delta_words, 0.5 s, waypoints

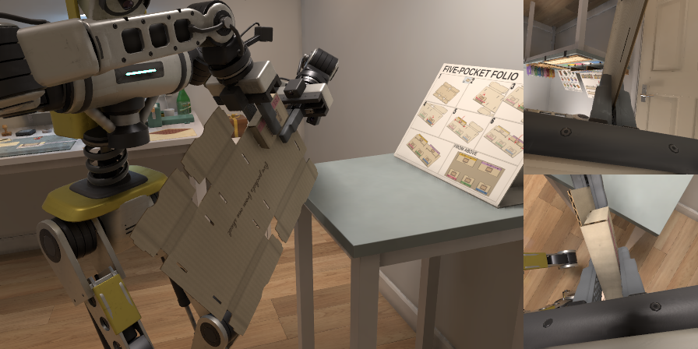R 1 164 737, 38 84 39, 81 -9 -58, 19. L 29 194 786, -45 53 -72, 81 -10 -58, 1. Camera 1191, -2 33 95, 100 6 0

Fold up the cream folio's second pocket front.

R up 1 near 2 tipaway 0 open 27 L left 1 tipaway 0 close 1
